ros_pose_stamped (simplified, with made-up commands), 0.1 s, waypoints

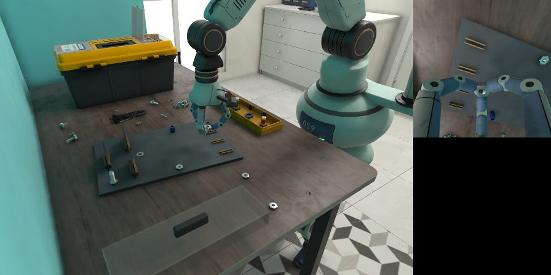R 472 -50 64, 0 0 -100, 93 -37 0, 18, tips 0 -17 132, 15 8 132, -15 8 132. Base. Camera 835 505 453, -46 -71 -53, -83 55 -1
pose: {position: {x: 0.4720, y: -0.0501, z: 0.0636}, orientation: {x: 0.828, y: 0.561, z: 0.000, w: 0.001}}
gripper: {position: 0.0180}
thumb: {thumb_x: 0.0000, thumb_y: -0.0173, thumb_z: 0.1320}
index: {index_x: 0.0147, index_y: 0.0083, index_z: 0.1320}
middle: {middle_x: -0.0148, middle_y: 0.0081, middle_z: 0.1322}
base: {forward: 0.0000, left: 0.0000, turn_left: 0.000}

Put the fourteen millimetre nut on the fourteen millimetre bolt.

pose: {position: {x: 0.4302, y: -0.0906, z: 0.0792}, orientation: {x: 0.753, y: 0.659, z: -0.001, w: -0.005}}
gripper: {position: 0.0037}
thumb: {thumb_x: 0.0000, thumb_y: -0.0152, thumb_z: 0.1309}
index: {index_x: 0.0101, index_y: 0.0058, index_z: 0.1289}
middle: {middle_x: -0.0093, middle_y: 0.0055, middle_z: 0.1290}
base: {forward: -0.0003, left: 0.0004, turn_left: 0.000}
